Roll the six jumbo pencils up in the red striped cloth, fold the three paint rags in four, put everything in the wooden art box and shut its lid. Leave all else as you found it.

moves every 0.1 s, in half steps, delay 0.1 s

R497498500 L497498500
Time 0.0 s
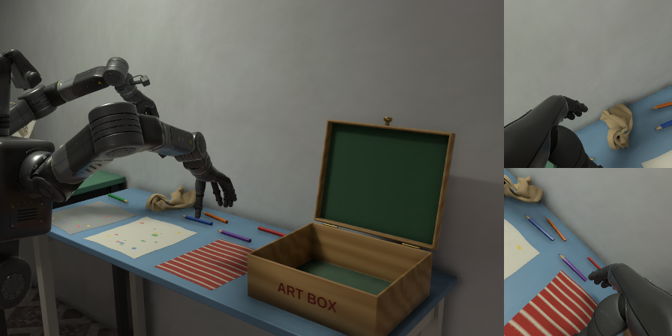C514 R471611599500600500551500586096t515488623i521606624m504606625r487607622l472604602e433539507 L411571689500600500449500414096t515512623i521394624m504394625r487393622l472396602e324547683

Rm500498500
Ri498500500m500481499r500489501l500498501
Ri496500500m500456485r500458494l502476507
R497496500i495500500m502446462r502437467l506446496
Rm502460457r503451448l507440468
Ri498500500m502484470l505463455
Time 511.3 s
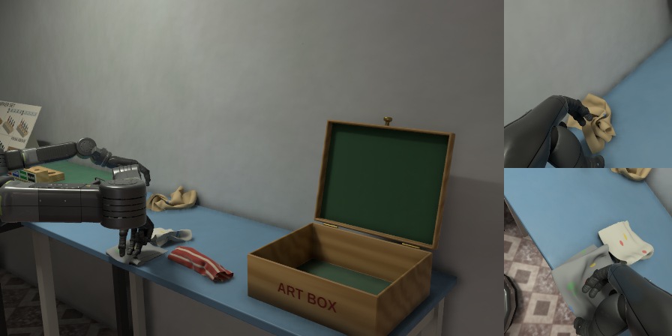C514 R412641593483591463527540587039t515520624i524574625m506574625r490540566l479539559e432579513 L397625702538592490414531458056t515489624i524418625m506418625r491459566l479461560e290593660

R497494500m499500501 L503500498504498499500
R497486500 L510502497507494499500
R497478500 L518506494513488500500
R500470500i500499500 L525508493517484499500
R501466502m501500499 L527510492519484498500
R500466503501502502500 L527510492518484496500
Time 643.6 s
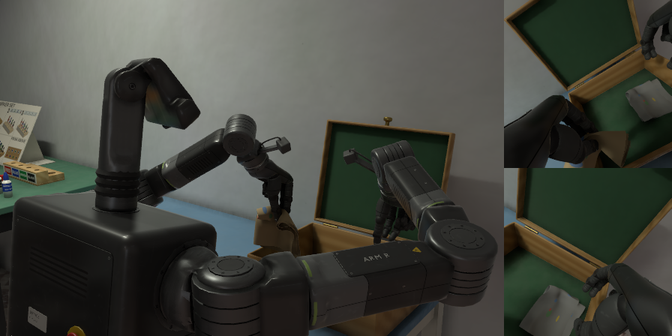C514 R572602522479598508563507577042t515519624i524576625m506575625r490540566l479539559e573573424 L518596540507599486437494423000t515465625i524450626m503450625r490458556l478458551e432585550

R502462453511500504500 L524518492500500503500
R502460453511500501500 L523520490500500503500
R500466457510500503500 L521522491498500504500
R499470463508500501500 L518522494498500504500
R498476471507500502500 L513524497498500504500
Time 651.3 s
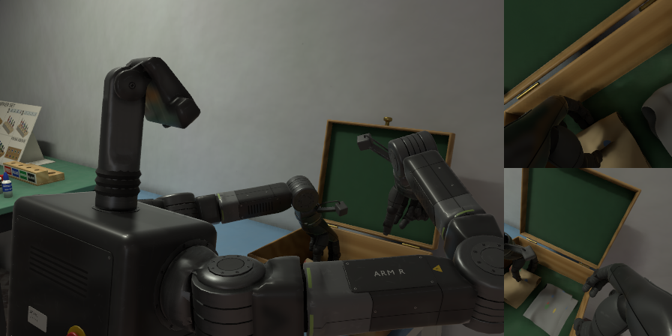C514 R574591508477595520563499577042t515519624i524576625m506575625r490540566l479539559e575572405 L546640563494597479438479424042t515482624i524424625m506425625r490459566l479461559e456594535

R493498501498500501500 L497486500
R490498503 L496472498
R485500504498500504500i500499500m500499500 L495454496
R485502504496502505500i500501500m500499500 L494446495
R484502505t500505500i500498500m500498499 L491438495500500497500
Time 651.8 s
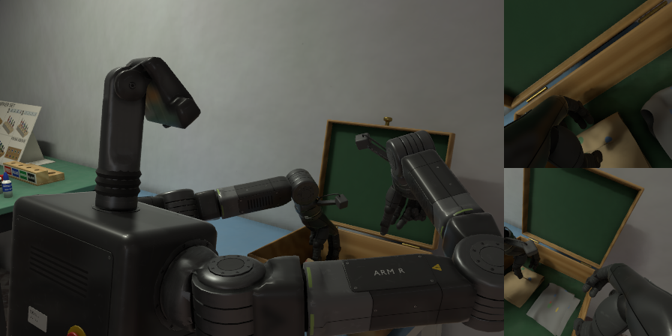C514 R571591509474595519564502577042t515519624i524575625m506575625r490540566l479539559e575572406 L546633562494598479438479424042t515482624i524424625m506425625r490459566l479461559e456591536

R484502505497500502500t500501500i500499500m500499500 L489438493498500494500t500499500i500499500
R481502505495498504500t500505500i500498500m500497500 L488440491497498492500i500501500m500501500
R481502505496500505500t500499500i500501500m500501500 L488440491497498492500
R481502505496500505500t500498500i500500501m500501500 L485438491497500492500t500495500m500502500
R482502504496500505500 L485440491497500492500t500499500m500501500
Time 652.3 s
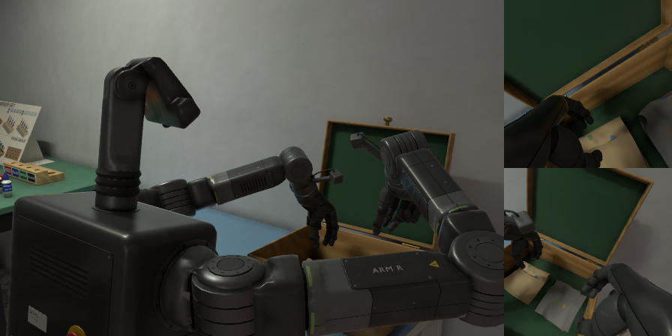C514 R568592510471594516564506577038t515522624i524575625m506573625r490540566l479539559e575572408 L544620560499597477438482424040t515481624i524425625m506425625r490459566l479461559e453587539

R484502505495500504500i500499500 L482442494495498491500t500495499i500502500m500503499r500501499
R482502506497500502500t500501500i500498499 L479442496493498491500t500502500i500501500m500500501r500501500e479482516
R482502506497500502500t500501500i500499499 L474442500490498487500m500499500e475484520
R482502504496500505500m500499500 L473444501489498486500t500502501i500499501m500499501
R485502504 L474450502489496486500i500500501
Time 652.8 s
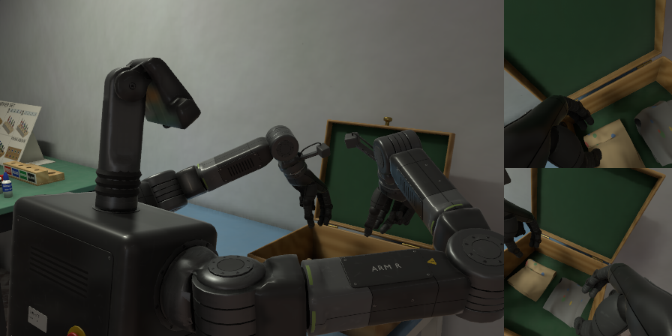C514 R564594511467594513563512577038t515520624i524573625m506574625r490540566l479539559e575572412 L539604559509595471437483424039t515480624i524426625m506426625r490460566l479461559e446583544

R485502504498500504500i500501500m500500501 L477456503490498490500
R488500504t500505499i500499500m500498499r500500499 L480466500491498492500i500501500
R491500502498500501500t500500501i500500501m500499500r500500501 L484476502495498494500
Rt500499501m501500500 L490488500
Rm500501500r500500501 L496494498499500498500
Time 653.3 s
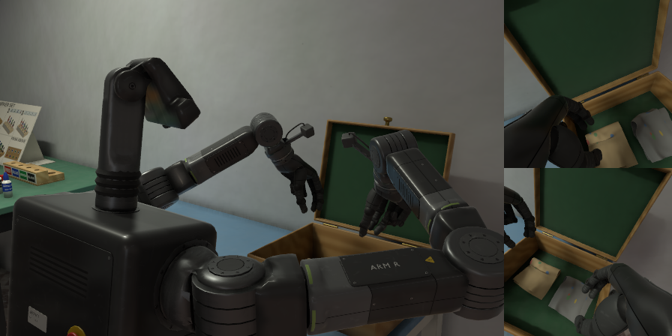C514 R562594512465593512563514576036t515522624i524573625m506573625r490540566l479539559e575572413 L536597560516593466438483424038t515479625i524427626m506426626r490460566l479461559e442583546

Rt500499500m500501500
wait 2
B500502500
B500506500
B500513500
B500521500
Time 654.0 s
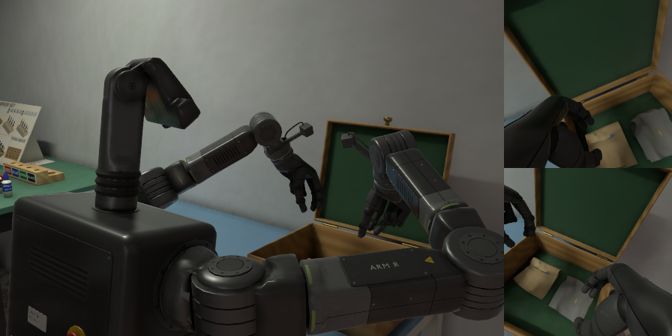C514 R561595512465593512563514576038t515520625i524573626m506574625r490540566l479539559e574572414 L535597560516593466438483424038t515479625i524427626m506426626r490460566l479461559e441583547

B499529500
B499535500
B499541500
B499548499
B499554499
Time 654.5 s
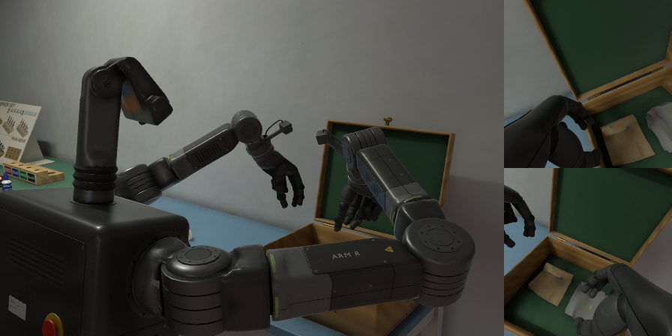C514 R549594522465593512563514576038t515520625i524573626m506574625r490540566l479539559e562572423 L523597569517592466438483424038t515479625i524427626m506426626r490460566l479461559e428583557

B499558500
B499563500
B499567500
B499570499
B498572500
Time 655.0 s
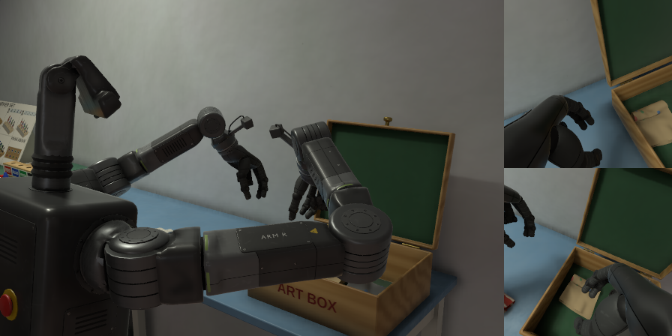C514 R522594543465593512563514576038t515520625i524573626m506574625r490540566l479539559e532572447 L496597591516592466437483424038t515479625i524427626m506426626r490460566l479461559e399583580

B498575500
B499576500
B499576499
L498498501 B499576499
B498574499
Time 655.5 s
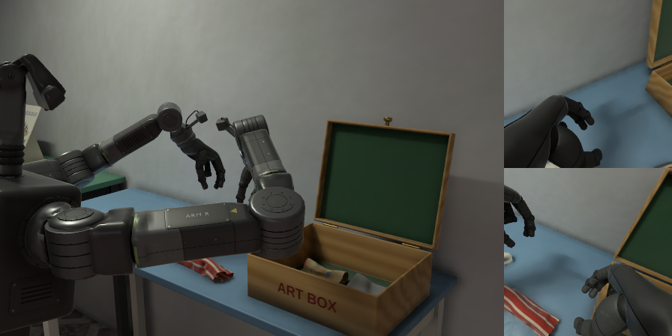C514 R491595567465593512563514576038t515520625i524573626m506574625r490540566l479539559e501572471 L465597615516592466437483424038t515479625i524427626m506426626r490460566l479461559e368583604

B498573500
B499570500
B499567500
B499563499
B499559499
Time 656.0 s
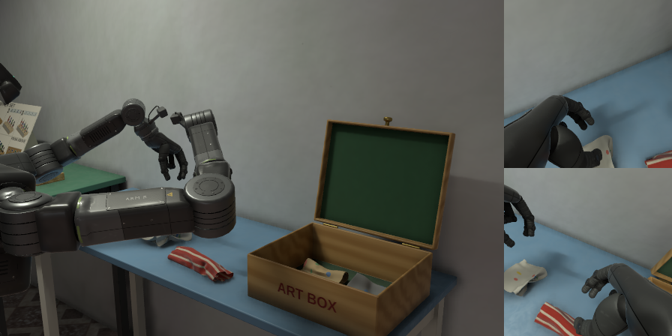C514 R462595590466593512563514576038t515520625i524573626m506574625r490540566l479539559e473572493 L436597638516592466437483424038t515479625i524427626m506426626r490460566l479461559e340583627

B499554500
B499548500
B499542500
B499535500
B499529500
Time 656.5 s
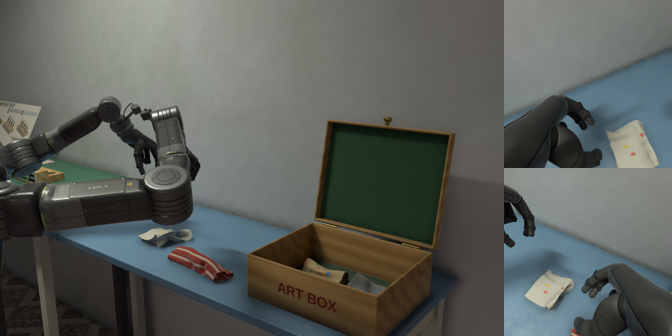C514 R442594606466593512564514576038t515520625i524573626m506574625r490540566l479539559e454572508 L416597654517592465437483424038t515479625i524427626m506426626r490460566l479461559e321583642

B500522500
B500515500
hold
hold
hold
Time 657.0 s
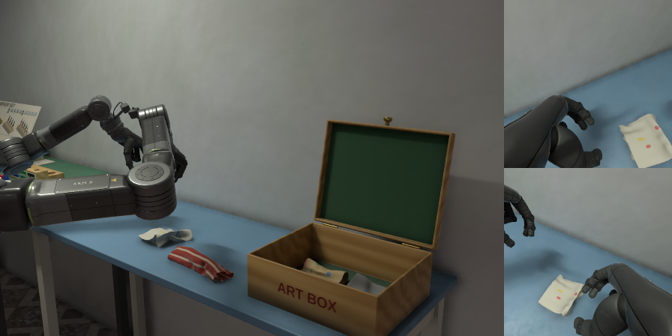C514 R435594611466593512564514576038t515520625i524573626m506574625r490540566l479539559e448572512 L409597659517592465437483424038t515479625i524427626m506426626r490460566l479461559e316583646

hold
hold
hold
R495504506499500498500t500499500i500501500 L493498501
R493512511498500494500t500498500i500502500m500502501 L490500500502500499500t500501500i500499500
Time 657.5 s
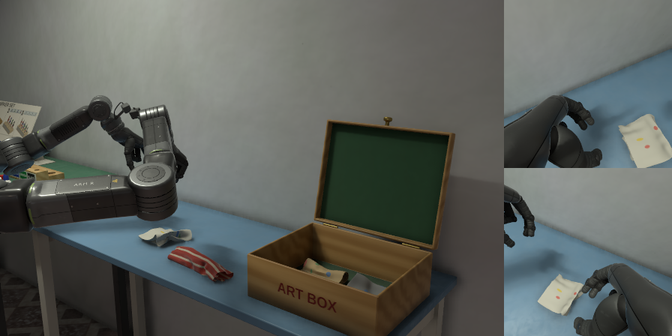C514 R436594611466593512564514576039t515520625i524573626m506574625r490540566l479539559e448572512 L410597658516592466437483424038t515479625i524427626m506426626r490460566l479461559e316583646

R492522519497502492500t500497500i500503500m500503501 L484502499502500496500
R490528523497502490500t500498500i500502500m500502500 L481504502504500495500m500499500
R488534527496502488500t500496500i500503500m500504500 L478504502504500495500t500501500
R488534527496502488500t500499500i500501500m500501500 L477504503504500495500t500501500
R488534527496502488500t501495500i500504500m500504500 L478502502504500495500
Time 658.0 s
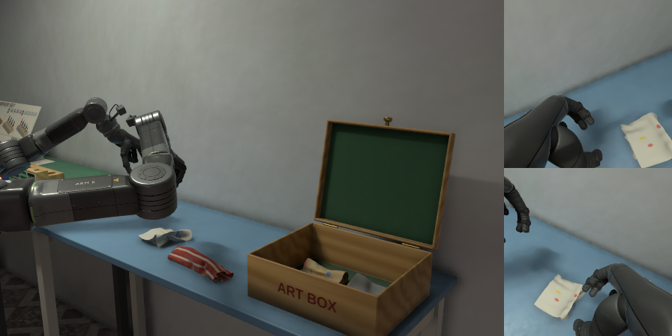C514 R435601615472595510565512575045t514517625i524577626m506577626r490540566l479539559e448573517 L407598659519593468437486424040t515480625i524426626m506426626r490460566l479461559e312586647

R490532526496502488500t501499500i500502500m500501500 L478504502504500495500t500501500i500499500m500499500
R488534527496502488500t500495500i500505500m500505500 L480504500504500495500
R488532527494502489500t500498500i500502500m500502500 L480504503504500495500t500502500i500499500
R490534526494502489500t500494500i500505500m500506500 L480504503504500495500t500501500
R491532527496502488500t500498500i500502500m500502500 L478504502504500495500t500501500i500499500m500499500
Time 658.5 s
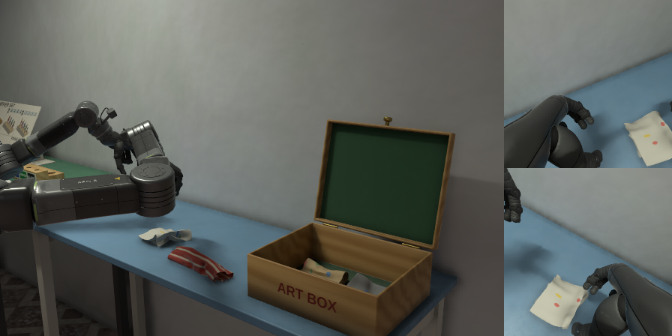C514 R433610622481598506567508573055t515512625i524582626m506582626r490540566l479539559e446575525 L402599660523593471436492423042t515481625i524425626m506425626r490460566l479461559e305589649

R490534526496502488500t500495500i500505500m500505500 L480504500504500495500
R490532526496502488500t500497500i500503500m500502500e485504537 L478504502504500495500t500501500i500499500
R490534526496502488500t500494500i500505500m500505500e486504534 L480504503504500495500
R490532526497502490500t500497500 L478504502502500496500t500501500i500499500m500499500
R491534525497502490500t500495500i500505500m500505500 L480504500502500496500
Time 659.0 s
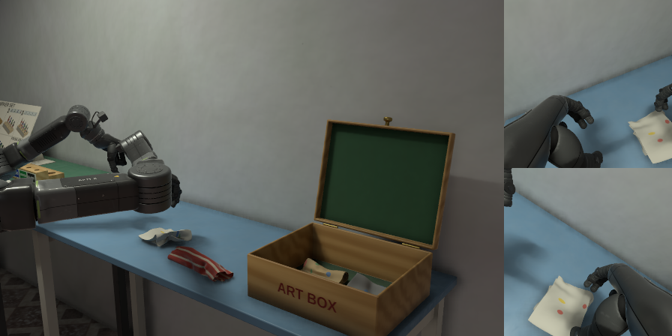C514 R431619629491600502569505572066t515506625i524587626m507587626r490540566l479539559e442576534 L398601661528593474436497423044t515483625i524424626m506424626r490460566l479461559e298593650

R492534522497502490500 L480502500504500495500t500501500i500499500
R492538516495502491500t500497500m500503500 L480504500504500495500
R494538512498500494500 L480504500504500495500t501502500i500499500m500499500
R498540507 L481504502504500495500
R498544501 L481504502504500495500i500499500
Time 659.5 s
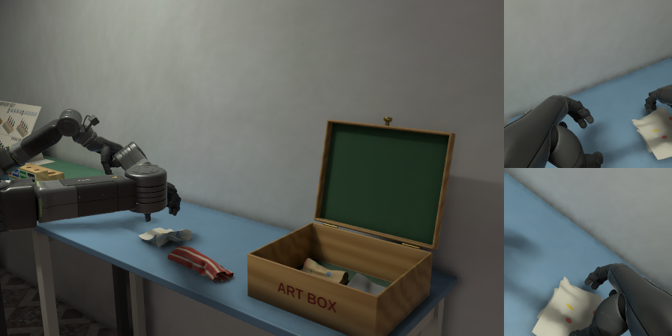C514 R429628634499600499570502571076t515501625i524592626m507593626r490540566l479539559e439580541 L393602661531592476436502423046t515484625i524422626m506423626r490460566l479461559e292596651

R499542498 L482504499504500495500t500501500
R500542497e497518502 L480504500505500496500i500499500m500499500
R500538497e497514502 L483504501503500498500
R500534497 L484502502502500496500
R499526498 L489502499502500496500
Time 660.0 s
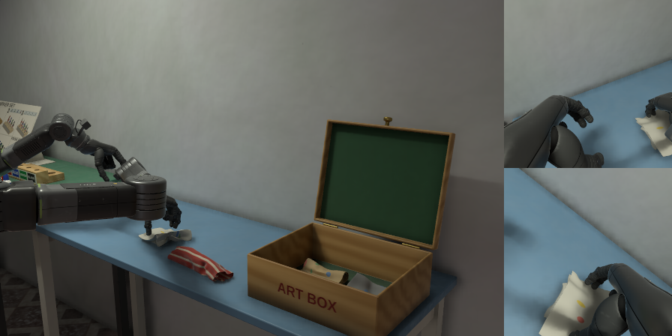C514 R429639635499600499570501571077t515501625i524592626m507593626r490540566l479539559e438585542 L389604662535591479437507423049t515485625i524421626m506421626r490460566l479461559e285598651

R499516498t500501500i500501500m500499500 L492502499
R499508498t501510500i500497500m500495499r500500498l500500499
Rt501518500i499492500m500491499r500500497l501500497
Rt501519499i499490500m500490499
Rt500511499i500492500m500491500r500500497l501501497
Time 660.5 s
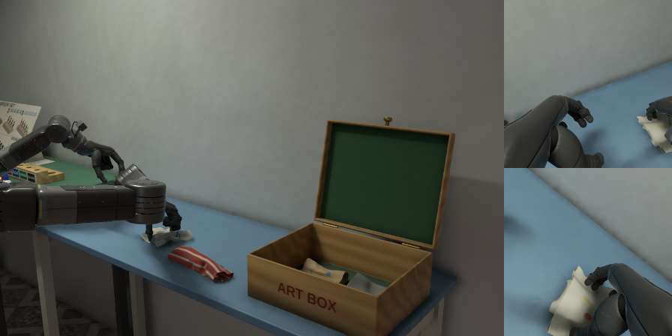C514 R429643635499600499570501571059t516513625i523587626m507587625r490540564l479539557e438587542 L387605663537591480437509423049t515485625i524421626m506421626r490460566l479461559e283599650

Ri500493499m500492500r500500497
Ri500494499m500493500r500500497l500500498
Ri500495500r500500497l500500498 L500496497
Rm500496500l500501498 L502496496
Rt500499500i500497500r499501499l500501499 L502496496
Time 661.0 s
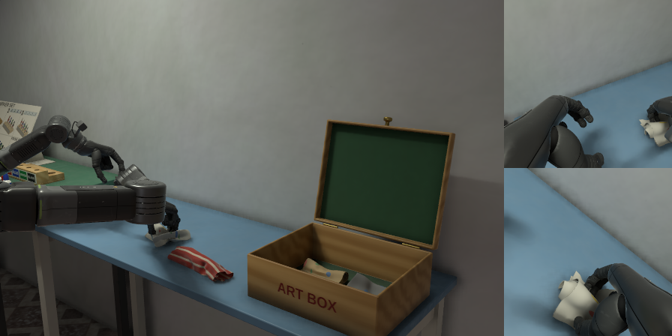C514 R429643635499600499570501571042t516521624i523578625m506577625r491540560l479539554e438587542 L387605663536591480437509423049t515485625i524421626m506421626r490460566l479461559e283599650

Rr499501501l500500501
Rr500501502l500500502
Rr500500502l500499503
Rr500500502
R499500496t499498501i501501501m500501501
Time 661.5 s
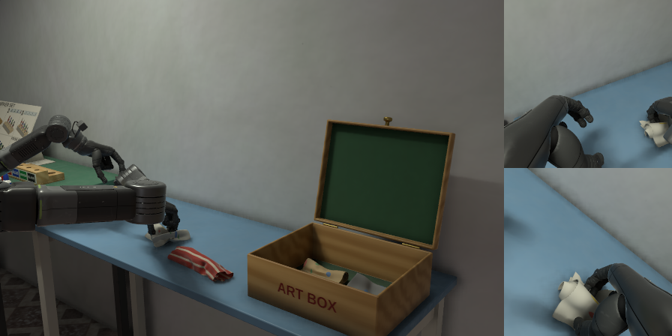C514 R429643635499600499570501571041t516520624i523576625m507575625r490541562l478539556e438587542 L387604662536591480437509423049t515485625i524421626m506421626r490460566l479461559e283599650

R501502494t499490501i501508501m500508501r500500502l501500502
R502502493t499483501i500515501m500516501r500499503l500500502
Rt500483499i500517499m500517500r500499503l500500502
Rt500489499i500514499m500515500r500500502l500500502
Ri500509498m500511499r500500501
Ri500505499m499508500
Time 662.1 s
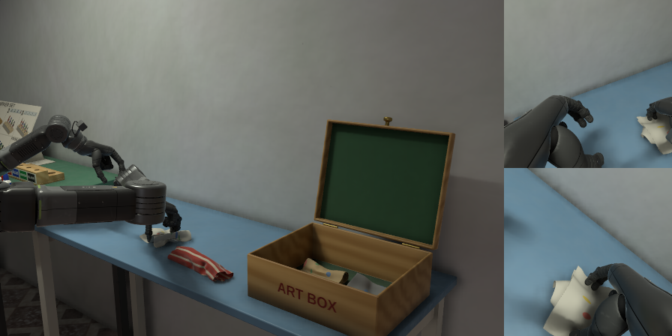C514 R430643634500600499570501571076t515501624i524593626m507592625r490540566l478539559e438587541 L387604662537591480437509423049t515485625i524421626m506421626r490460566l479461559e283599650

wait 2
Ri500499500
Ri500497501m500501501
Ri500497501m500500501
Ri500497501m500499501
Ri500497500
Rm500499501
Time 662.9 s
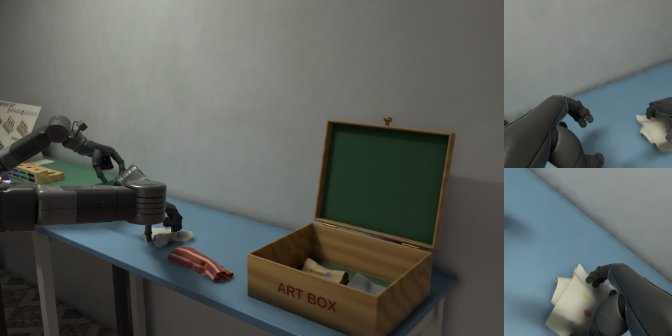C514 R430643634500600500570501571082t515499624i524595625m506597625r490540566l478539560e438587541 L387604662537591480437509423049t515485625i524421626m506421626r490460566l479461559e283599650

Ri500498500m501498501
R500502497
Rm500498500
Rm500498500
Rm500497500
R499504496498500504500
R498504497i500501500
R496506498497498502500
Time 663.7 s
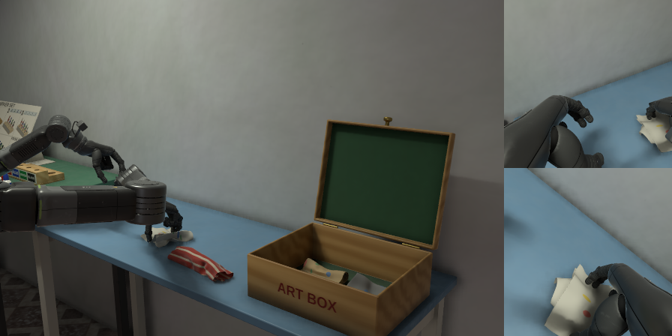C514 R430643634499600499570501571080t515499624i524593625m506595625r490540566l478539560e438587541 L387604662537591480437509423049t515485625i524421626m506421626r490460566l479461559e283599650

R490506500497494502500m500497501
R486504501498488501500
R480504503500484503500
R477504503500480503500
R475504504498476504500
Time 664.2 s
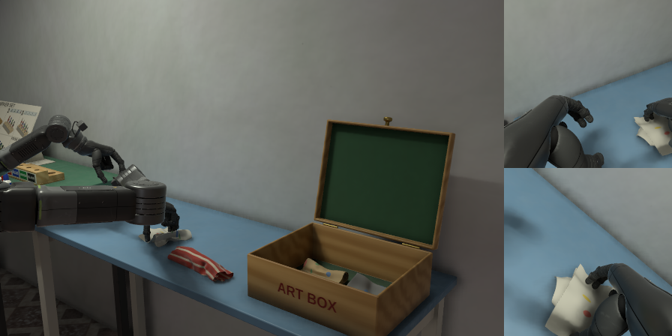C514 R427643635499600500563501578080t515499624i523594625m506594625r490540566l478539560e438588541 L387604662536591480437509423049t515485625i524421626m506421626r490460566l479461559e283599650

R474504502497474502500
R474504502498474501500i501500500
R473504501498472501500
R473504498500470503500m501498500
R472504497498468504500m501499500
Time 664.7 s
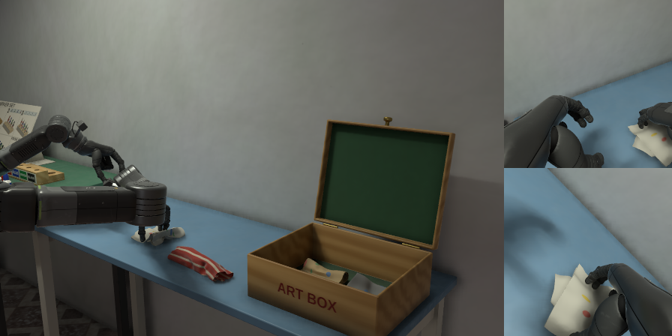C514 R421643637500600499546501589080t515499624i524594625m506594625r490540566l478539560e438588541 L387604662536591480437509423049t515485625i524421626m506421626r490460566l479461559e283599650

R474504495497468502500
R474504495498468501500
R474504495498468501500i500501500m501500501
R472502494500466503500
R474502492498466501500
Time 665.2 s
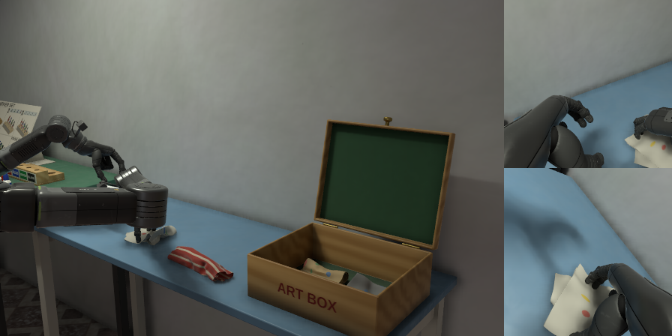C514 R415643636500600499520501598080t515499624i524594625m506594625r490540566l478539560e439589539 L387604662537591480437509423049t515485625i524421626m506421626r490460566l479461559e283599650

R474504490498466501500i499500500m501500501
R474504490498466501500
R473504488497464502500
R473504488497464502500
R473504485498466501500
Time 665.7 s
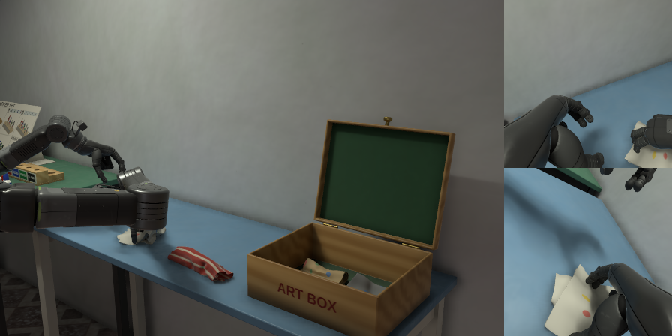C514 R409643634499600499488501599081t515499624i523595625m506595626r490540566l478539560e440589537 L387604662537591480437509423049t515485625i524421626m506421626r490460566l479461559e283599650

R472504484498466501500
R472504484498466501500m501499500
R474504482497466500500
R474504482497466500500
R474504480497466500500
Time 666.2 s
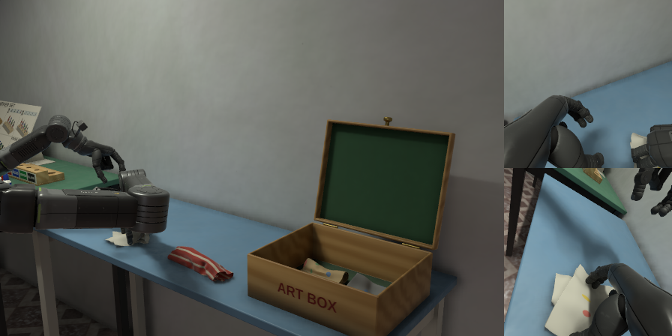C514 R402643631500600499461501592080t515499624i523595625m507594625r490540566l478539560e440591536 L387604662536591480437509423049t515485625i524421626m506421626r490460566l479461559e283599650

R473504478498468501500i501499500
R473504475498470501500
R473504475497470500500
R473504475497470500500
R473504475497472500500
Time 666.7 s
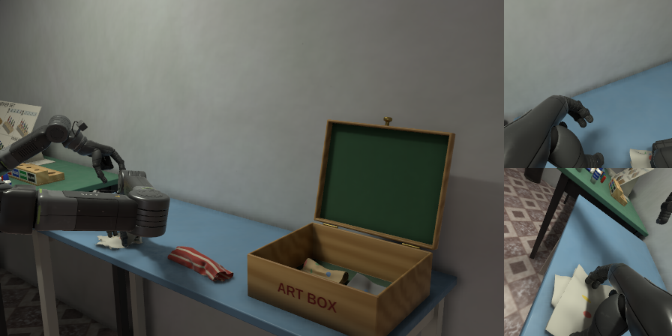C514 R396644626500600500439500579080t515499624i524594625m507594625r490540566l478539560e440593536 L387604662536591480437509423049t515485625i524421626m506421626r490460566l479461559e283599650

R473504472497474500500m501500501
R475502471497474500500
R474504470497476500500i499500500m500501501
R474504470497480500500
R473504468497486500500
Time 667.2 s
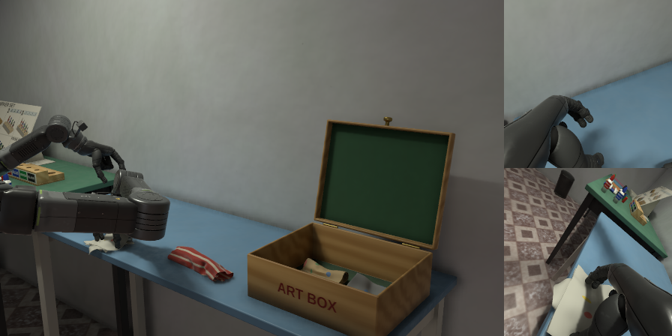C514 R390643621500600500425500566080t515499624i524594625m506594625r490540566l478539560e440594535 L387604662536591480437509423049t515485625i524421626m506421626r490460566l479461559e283599650

R478504472497492500500m501500500
R482504474
R486504478
R491502485i501500500
R494502489
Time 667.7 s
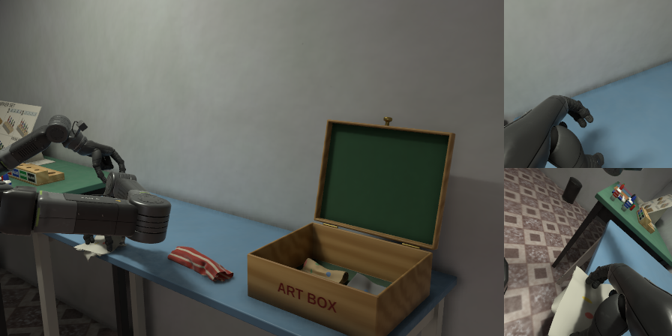C514 R386644615499600500422500563080t515499624i523594625m506595625r490540566l478539560e440595533 L387604662536591480437509423049t515485625i524421626m506421626r490460566l479461559e283599650

hold
hold
hold
R500488497 L497502490502502499500
R500474497t500501500i500499500m500498501 L494508482t500501500i500499500m500499500
R500454497 L489514473503502498500
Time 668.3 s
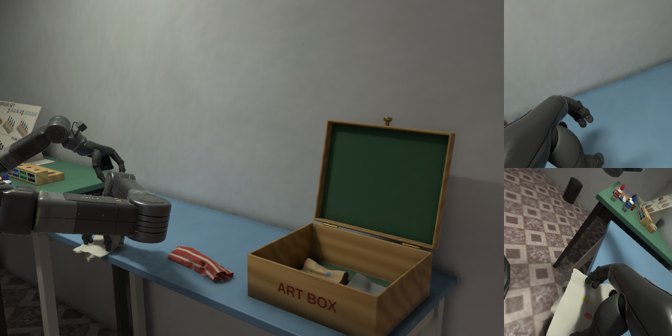C514 R386642615499600499422500563080t515499624i524594625m507595625r490540566l478539560e441594533 L387605661537591480436509424049t515485625i524421626m506421626r490460566l479461559e283599650

R499446496500504500500t500502500m500498500 L486518465502504496500t500501500
R503454490501514504500 L483520462502504496500
R506472488501524507500m500500499 L483522462502504496500t500501500i500499500
R509486485500528510500i500499500m500500499 L486522463502504496500
R509490483501530512500t500501500 L488522461502504496500t500501500m500499500e475512494
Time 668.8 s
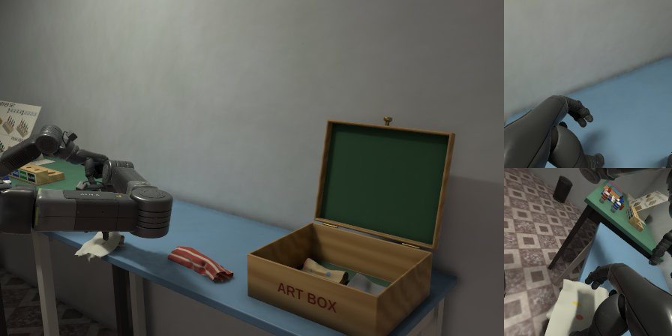C514 R386633613495600499431497573076t515501624i524593625m507592625r490540566l478539560e443590529 L383611652539590481434513426051t515487625i524420626m506420626r490460566l479461559e276605649

R509492483501530512500i500498500m500499500 L486520463502504496500
R509492483501532512500i500499500e512494463 L485520461505504496500t500501500i500499500
R508494484500530510500t500501500i500498500m500498500 L483522462503504498500
R508492484500530510500i500499500m500499500 L485522464504504495500m500499500
R508492484501530512500t500506500i500497500m500497500l500500499 L484522467507504492500
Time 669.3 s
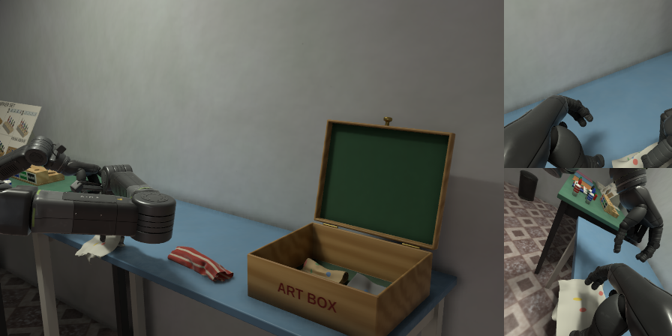C514 R388631609486599502453491588073t515502624i524591625m507591625r490540566l478539560e446590520 L380616643542589482432518428053t515487625i524419626m507419626r490460566l479461559e270608647

R509492483501532512500t500502500i500499500m500499500l501500500 L484524467513502490500t500501500i500499500
R508494481500530510500i500499500 L483522468516500488500
R506494482500530510500i500499500m500499500 L481522466516500488500m500499500
R506494482501530512500 L483522468515500486500
R508496484503530510500t500501500m499500500 L483522468515500486500t500501500i500499500
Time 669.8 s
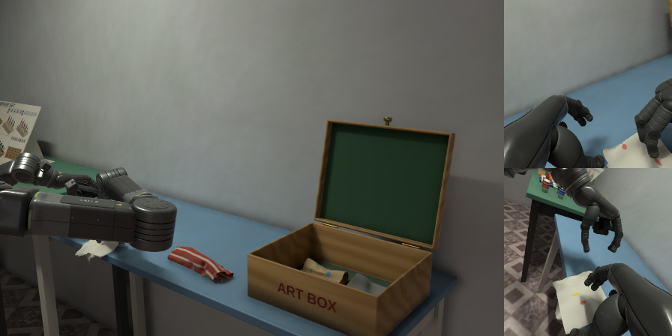C514 R390630606479597507477488597069t515505624i524589625m507589625r490540566l479539559e447591513 L376622637550586492434531432055t515488625i524418626m507418626r490460566l479461559e264613643

R503502485508528507500m500499500 L483522468516500488500
R499506486512526503500i500499500 L483522468514500489500
R495510484518524501500 L483522468516500488500
R493510485523522500500t500501500 L483522468515500486500t500501500i500499500m500499500
R492512486524522499500i500499500m500499500 L481524469515500486500
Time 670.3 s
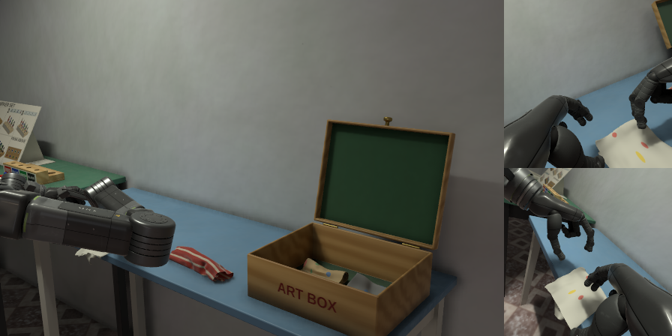C514 R390631603477595522500477597067t515506624i524588625m507588625r490540566l479539559e447596504 L373627629559581503438547437056t515489625i524417626m507418626r490460566l479461559e257620636

R492514486524522499500 L481524469516500488500e470526468
R492514486524524499500t500501500i500499500m500499500 L483524468516500488500
R493514488524524499500 L484522469516500488500t500501500i500499500m500499500
R493512488523522497500t500502500i500499500m500499500e473554475 L484522469515500486500
R492514486523522497500t500501500e469554473 L484522469515500486500
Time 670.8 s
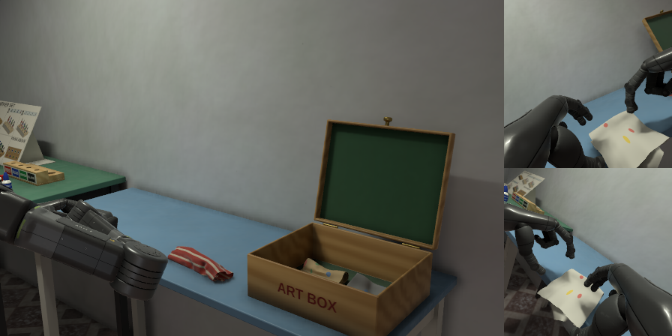C514 R389635600484588545519458589065t515507624i524587625m507587625r490540566l479539559e442609496 L369633622567573513444561444059t515490625i524416626m507417626r490460566l479461559e249628627

R492514486524522499500t500506500i500497500m500497500r500500499e465558474 L485522471515500486500
R491516489524522499500t500501500i500498500m500498500r500500501e459564474 L488522474516500488500
R491516489524524499500i500499500r500500501e454564477 L490520477516500488500
R493514488523524497500t500499500r500500501e452560477 L491518479515500486500
R491516489523522497500r500500499 L491520482515500486500
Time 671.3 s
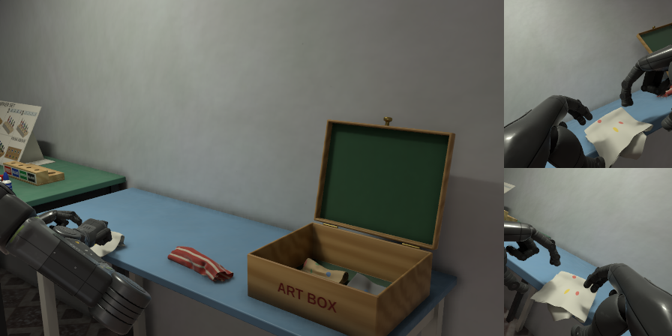C514 R387638598497575566536440571061t515509624i524584625m507585625r490540567l479539560e431627488 L366639616576561523453575454059t515490625i524416626m507416626r490460566l479461559e241635613

R491518489524518494500r500500499 L494520482516500488500
R489518489526510488500 L495518484516500488500
R487520487525504483500 L495518484515500486500
R487522487525500480500 L495518484515500486500
R486522488526500478500 L495520484516500488500
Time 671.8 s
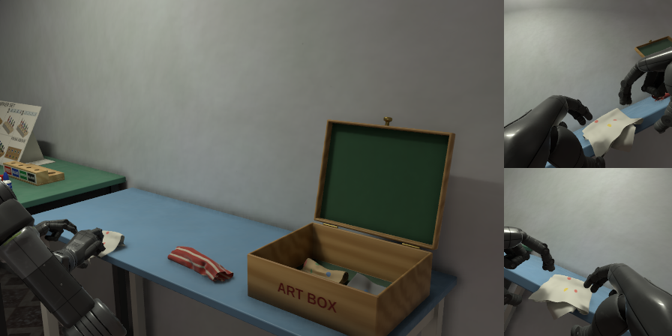C514 R385643595510559580534423553060t515509624i524584625m507585625r490540566l479539560e421636481 L364643612582549530462585464059t515490625i524416626m507416626r490460566l479461559e238639602

R486522488526500478500e478512484 L496520485516500488500e499510476
R486522488524500479500 L496520485516500488500e501508482
R489520489524500482500 L496518485514500489500
R490518490521500484500 L497514487513500490500
R491514495516498488500 L500510490509502493500
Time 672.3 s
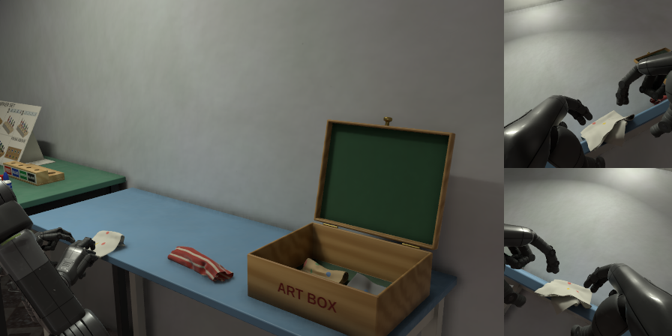C514 R382647593518541589521410537060t515509624i524584625m507585625r490540566l479539560e416638478 L364647608586538535470592475059t515490625i524416626m507416626r490460566l479461559e238641599

R495508496510500490500 L499506493506502495500
R499504498
R500502500502500499500 L499500498
L500500500
hold
